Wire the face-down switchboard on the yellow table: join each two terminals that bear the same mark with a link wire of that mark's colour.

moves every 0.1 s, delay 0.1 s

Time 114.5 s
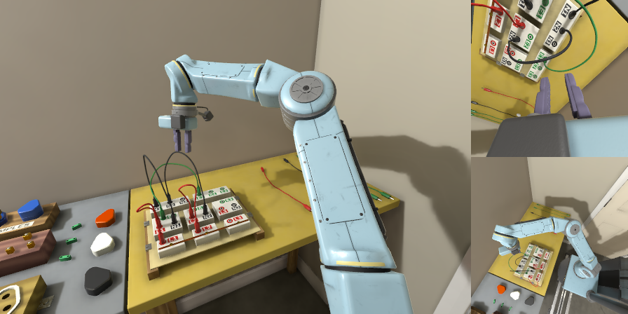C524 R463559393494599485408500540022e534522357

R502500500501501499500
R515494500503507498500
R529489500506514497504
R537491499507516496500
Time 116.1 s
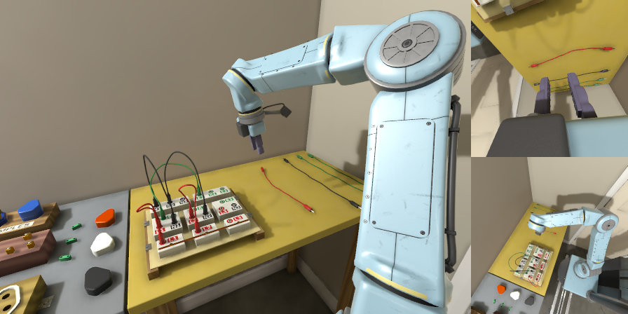C524 R520563394526596508472500596026e560504330

R538511498501516491500e503498494
R536511499501516491500e502499497
R535510499500516492500e503500500
R536510499500517492500e504502502
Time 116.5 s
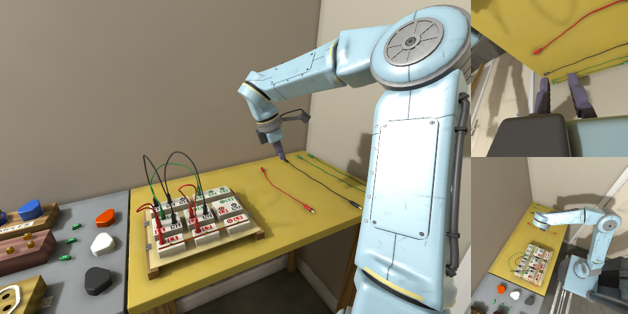C524 R536568394539592501497500600026e562503328

R536511499499517492500e504504504
R537511499499517491500e504505507
R536511499498516491500e505506508
R536511499498516492500e506507510
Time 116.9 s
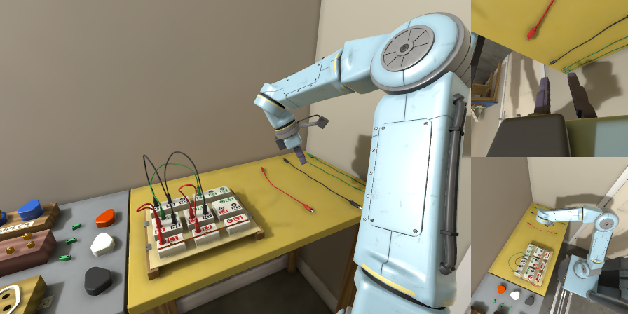C524 R553573394549586489523500597026e564505331

R536511499497516492500e506509512
R536511499496516492500e507510513
R536511500496517492500e508512515
R536511500496517493500
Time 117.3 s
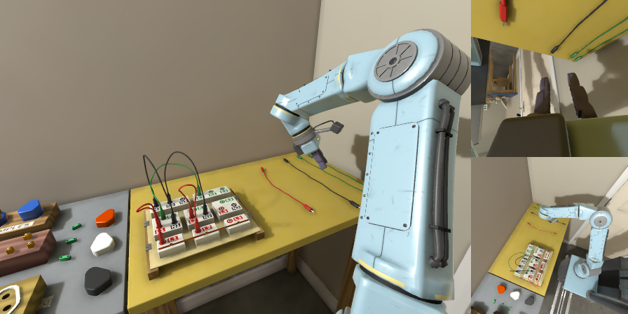C524 R568577394554579471547500588026e567510337

R536511500496516493500
R537511499495516493500
R536511499494516494500
R535513500494517494500
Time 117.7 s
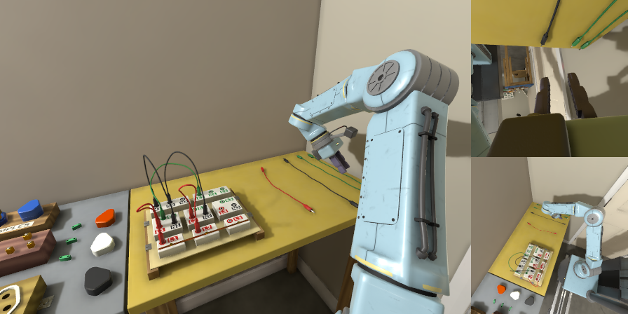C524 R585582394552571452568500574026e570516344

R534514500494517494500e511523520
R533518500493516495500e512527522
R530523500493516495500e511529523
R524527500493516495500
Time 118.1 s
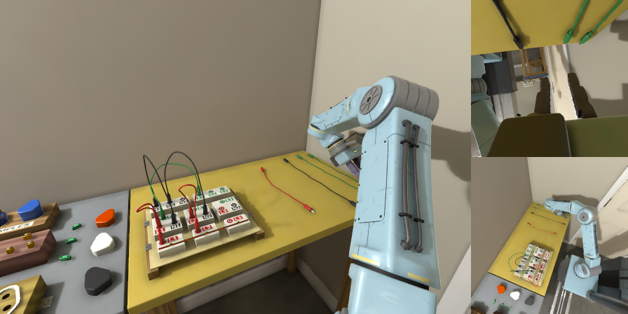C524 R599590395543561434584500554026e574528354

R519527500494514497500
R510517500496508498500
R503505500
R500499500500500500500
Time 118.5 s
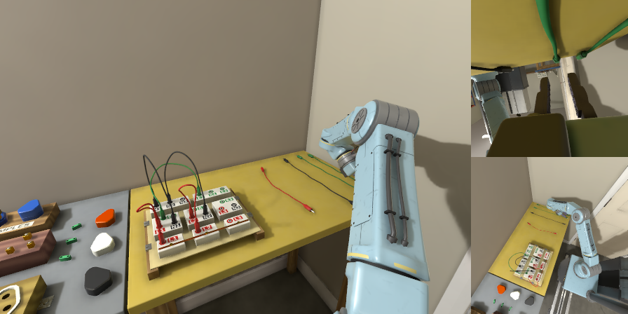C524 R604598395535556425591499542026e576536360

hold
hold
R505509498500501500494
R510518496
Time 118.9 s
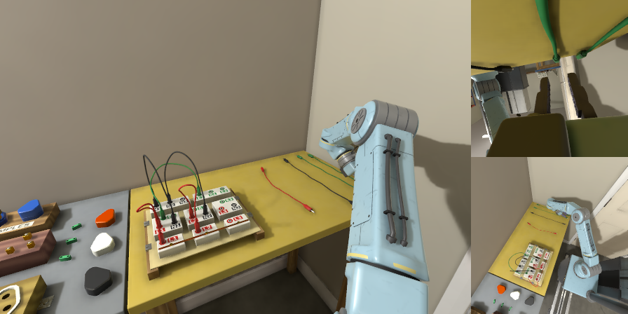C524 R605599395535556425591500541025e577537360

R508518497
R502513499
R500507500
hold
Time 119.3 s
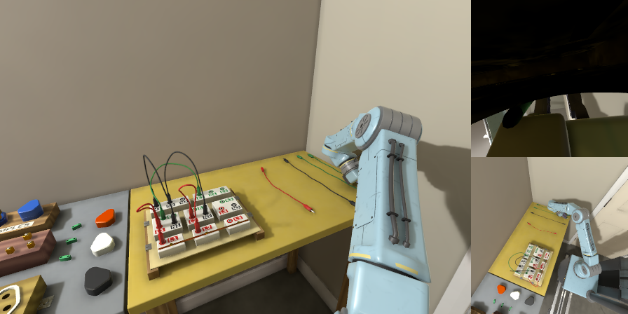C524 R607605394534556424591500541020e579540361

hold
R500501500500500500490
R500501500500500500490
R500501500500500500490
R500501500500500500488
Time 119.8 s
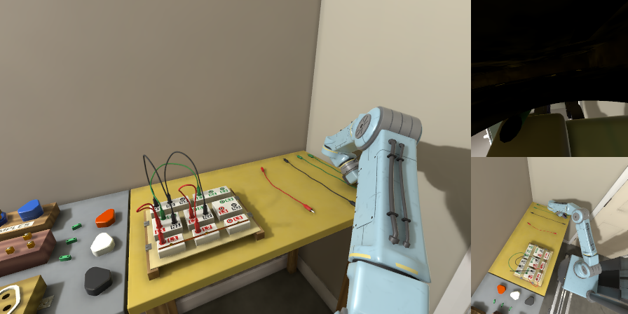C524 R607605394534556424591500541011e579540361

hold
hold
hold
hold
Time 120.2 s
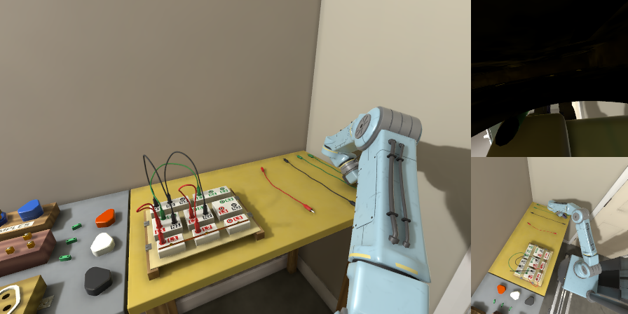C524 R607605394534556424591499541010e579540361

R497486500505500503500e505488489
R492471501511499505500e505475478
R487462502515499505500e502469473
R481465505515499506500e501471473
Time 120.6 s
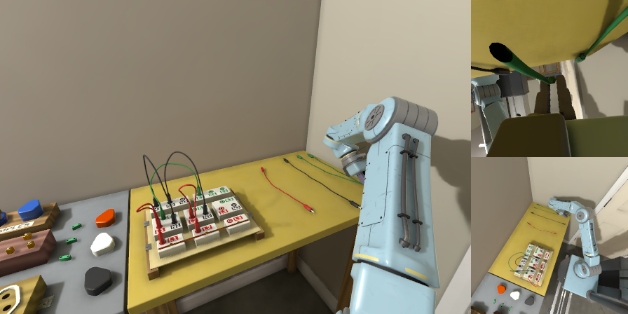C524 R604595395531567433591499542010e581531353

R474469506516498508500e500472474
R467476508517497508500e500476475
R460485509517496508500
R457493510516496508500
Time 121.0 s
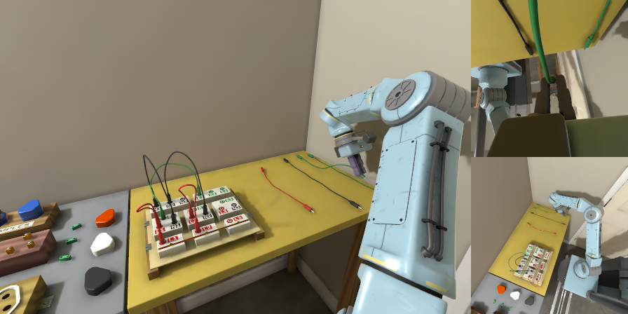C524 R590584397525585453589500546010e581521343

R455498511516495508500
R454500511516495508500e504493487
R452501511516494509500e505496489
R452502511515493510500e503497493
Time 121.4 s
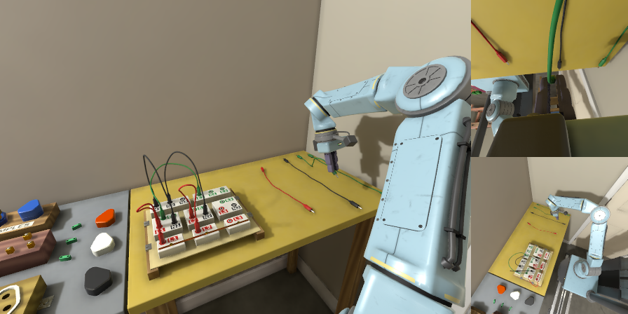C524 R569584402516596477584499554010e582517337

R451501511514492510500e502498496
R450501512514491509500e502501500
R450501512513491509500e502504504
R448501513512490510500
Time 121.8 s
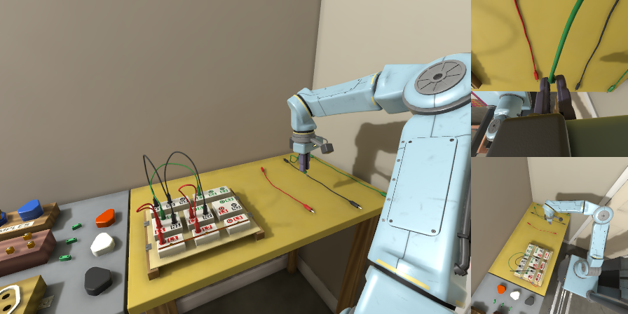C524 R546584406503600498577499564010e583517337

R449502513511489510500
R449502513510488510500
R448501513509486510500e498513518
R449501513508486510500e498515521
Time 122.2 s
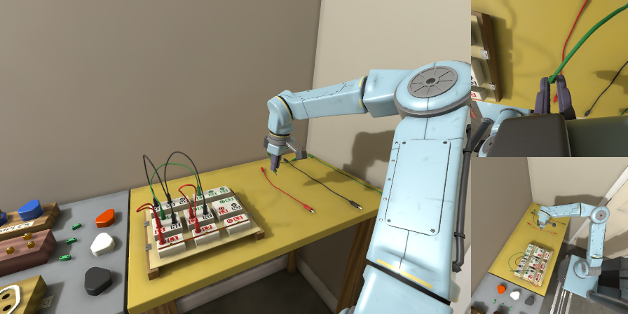C524 R524584410487598511564500577010e581521342

R448502513508486510500e494517524
R448501513507485509500e491518525
R449501512505484509500e487520527
R451501511504484508500e485520527
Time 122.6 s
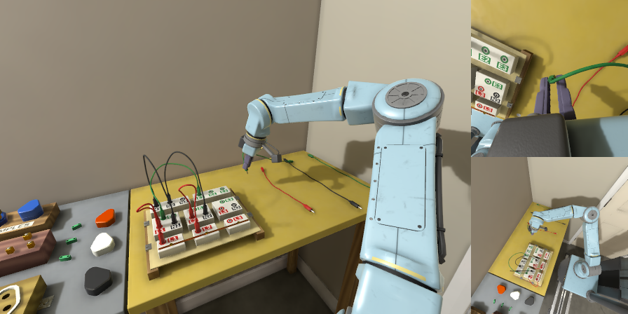C524 R501584415469594515544500590010e577528353

R451501509504484508500e483521527
R451501504503483508500e482520525
R457501490502483507500e488516518
R465501475502483506500e496511510
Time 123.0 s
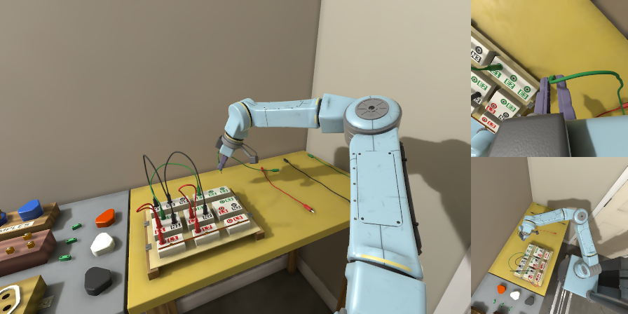C524 R480584414456589509520500598010e569536363

R478500464501483505500e506508503
R488500458500482505500
R493499455500482505500
R493500457500482504500
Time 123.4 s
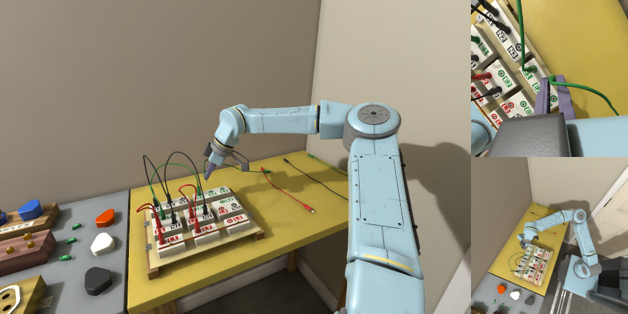C524 R473584397448586497494500600010e573539363

R492501458499481503500
R491501459499481502500e502510505
R491501461499482502500e499509506
R492500467499485501500e496506506
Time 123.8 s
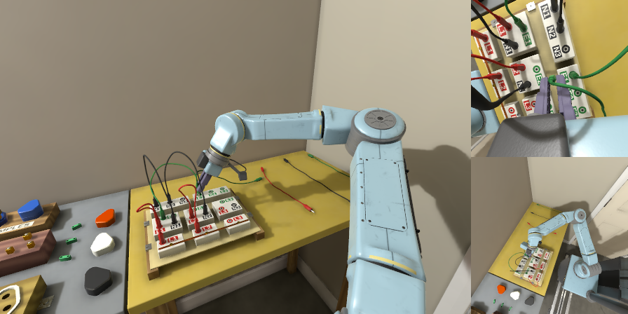C524 R470585379448583481466500594010e575543365

R494500480500491500500
R498501493500496500500
hold
R500500501
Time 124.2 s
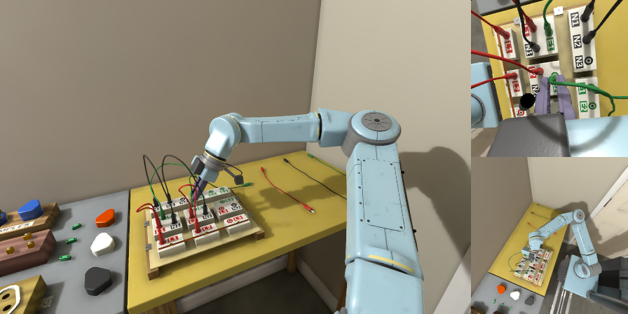C524 R469585373450583477458500591010e574544366

hold
hold
hold
R499505500
R499511500
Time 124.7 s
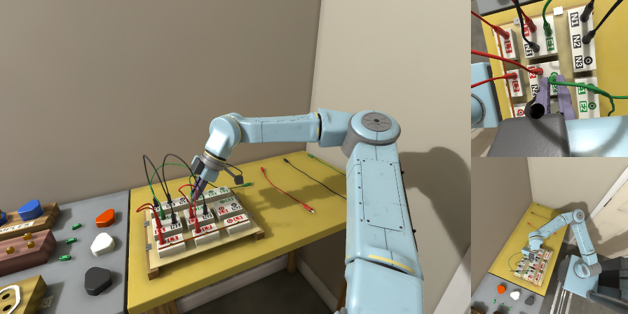C524 R469586373450583477458500591010e573544366

R499514500
R499513500
R500512500
R500511500
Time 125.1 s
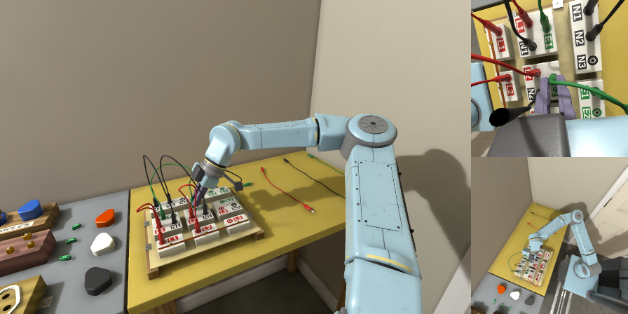C524 R468591373450583477458500591010e573546367

R500511500
R500512500
R500509500
hold
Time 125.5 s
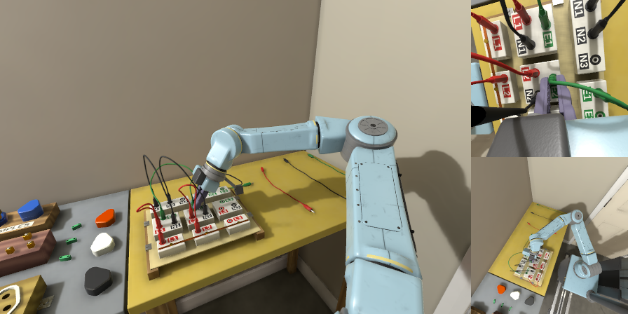C524 R468593373448582477458499591010e574547368

R500505500
R500500500
R499499500
hold
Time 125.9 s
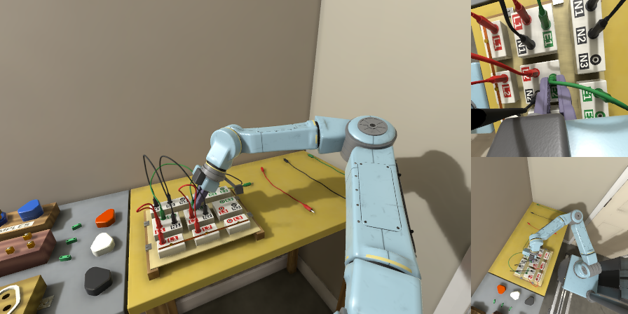C524 R468593373450583477458500591010e573546368

R500499500
hold
hold
R500500499
R500502499500500500511
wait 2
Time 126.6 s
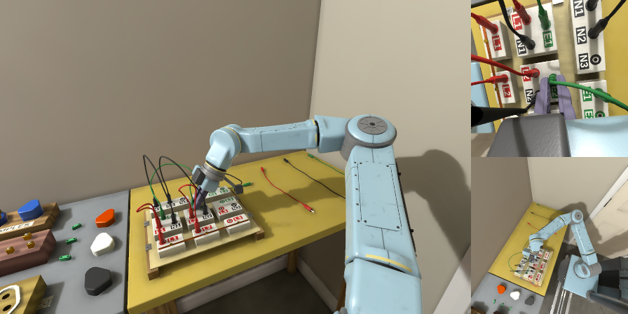C524 R468593373450583477458499591010e573546367

hold
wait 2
R500502499
hold
R502498500
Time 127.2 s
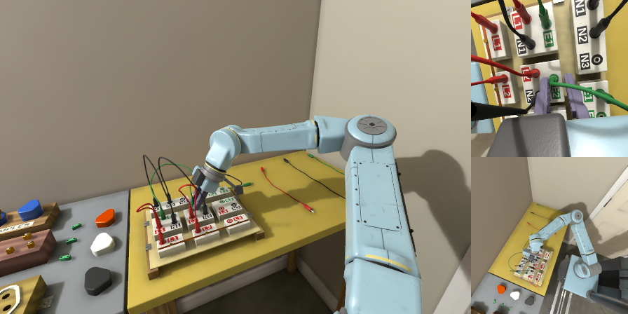C524 R468593373450583477458500591021e573546368

R510485502e509498494
R518471504500500500508
R523460507
R524456509
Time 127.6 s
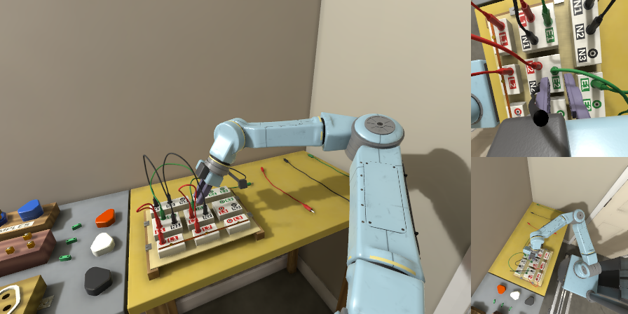C524 R474585374450583477458500591024e578543363

R525456510501500497500
R523459510502500494500e500475482
R521465510504500489500e490470482
R519476513506500484500e482466481
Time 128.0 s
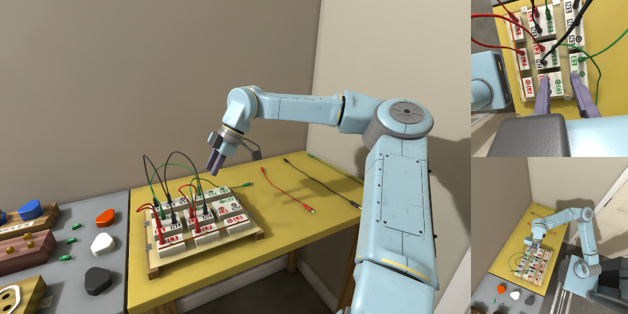C524 R484566379455587479458500591029e579531354

R517491517508500482500e478471486
R517506522508500482500
R514518523507500482500
R510524521507500482500
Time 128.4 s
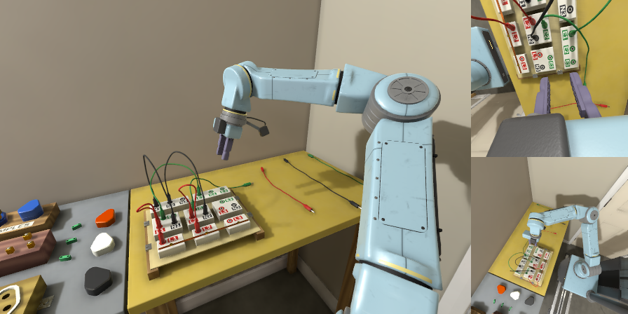C524 R492563388479597490459500591029e570522350

R508527520508499482500
R508527520508500482500
R507527520508500482500e475499508
R508527521508500482500e475502510
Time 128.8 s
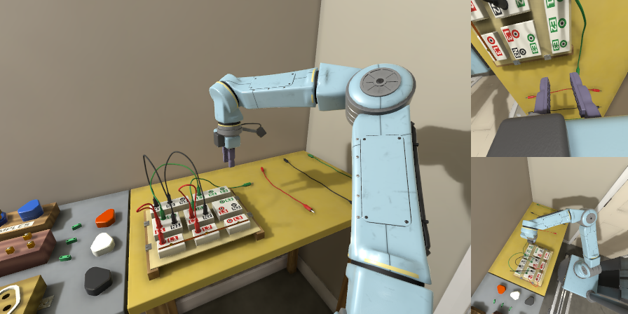C524 R495575396505600502459500591029e559519352

R508527521508500482500e474503511
R508525520508500482500e473504511
R508525521507499482500
R508523521507499483500
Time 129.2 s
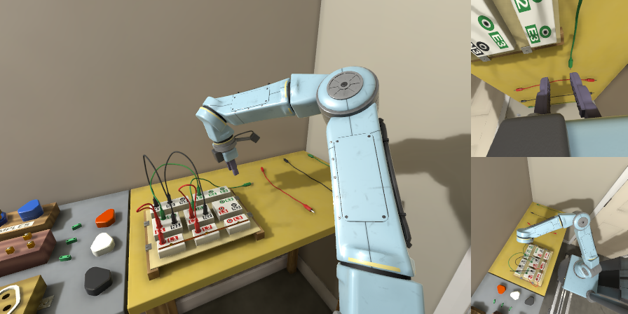C524 R498586406532594514459500591029e548521356

R505514513505500490500
R501504504502500497500
hold
hold
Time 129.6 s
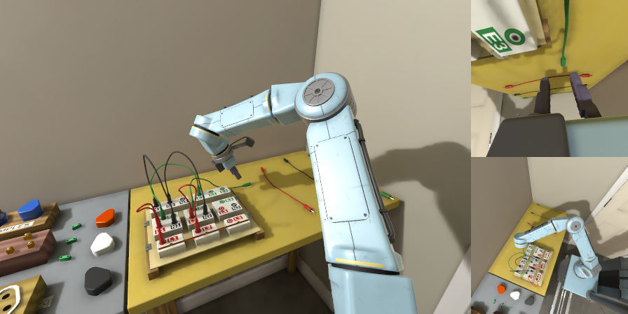C524 R500591410543588520458500591029e543523358

R509511510501501497491
R518522520502502495500
R520527522502502494500e501518515
R517525517502502495500
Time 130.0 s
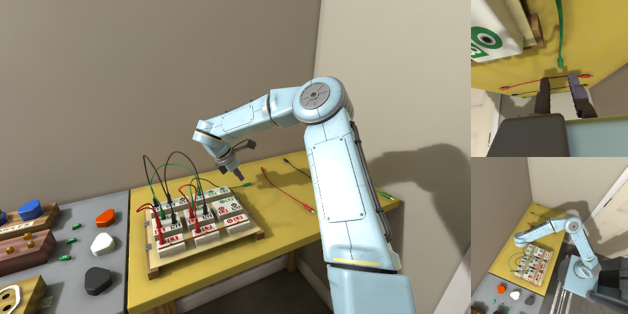C524 R505597416547586521460500592020e543528362

R510522510502501497500
R504516503501500498500
R500508500
hold
